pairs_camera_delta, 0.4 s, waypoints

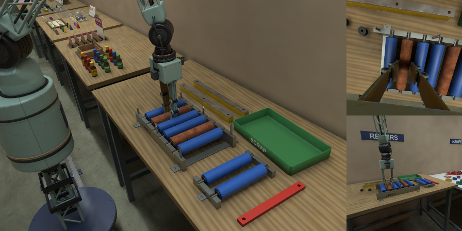R -10 -17 1241, 9 84 54, 50 43 -76, 43. Base. Camera 715, -10 -84 -54

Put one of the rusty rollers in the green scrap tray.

position x=+0 y=+1 z=+1 grip=-40 | base forward=+0 left=+0 turn_left=+0.0
